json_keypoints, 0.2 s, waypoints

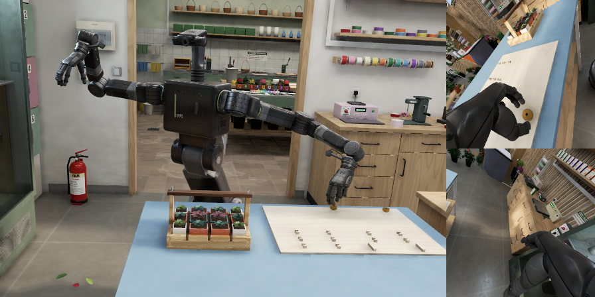R 324 -437 446, 0 0 -100, 100 0 0, 96, tips 15 -12 123, 21 106 124, 4 106 125, -13 107 122, -28 104 102. L 25 699 48, 0 -1 -100, -98 20 0, 38, tips 15 -20 124, 23 -73 125, 6 -73 125, -10 -40 66, -22 -39 60. Base. Camera 1631 989 657, -86 -44 -26, -46 88 5
{"right": {"points": [323.8, -436.8, 566.5, 266.2, -436.8, 446.3, 382.2, -437.1, 446.7], "thumb": [14.9, -12.0, 123.1], "index": [21.1, 105.7, 124.2], "middle": [3.9, 106.3, 125.3], "ring": [-12.5, 106.7, 121.6], "little": [-28.2, 104.4, 102.2]}, "left": {"points": [25.4, 699.8, 167.9, -2.7, 704.8, 47.9, 53.7, 693.5, 48.0], "thumb": [14.6, -20.4, 124.4], "index": [23.5, -72.8, 124.9], "middle": [6.3, -72.9, 125.0], "ring": [-10.1, -40.3, 66.1], "little": [-21.6, -39.4, 59.6]}, "base": [0.0, 0.0, 0.000]}

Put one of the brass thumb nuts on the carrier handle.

{"right": {"points": [323.9, -437.1, 566.5, 266.2, -437.0, 446.4, 382.2, -437.2, 446.7]}, "left": {"points": [26.2, 700.1, 160.6, -1.8, 705.2, 40.6, 54.5, 693.8, 40.7], "thumb": [14.7, -20.2, 124.4], "index": [23.5, -72.9, 124.9], "middle": [6.2, -73.0, 125.0], "ring": [-10.1, -40.2, 66.2], "little": [-21.4, -39.2, 59.1]}, "base": [-0.1, 0.0, 0.000]}
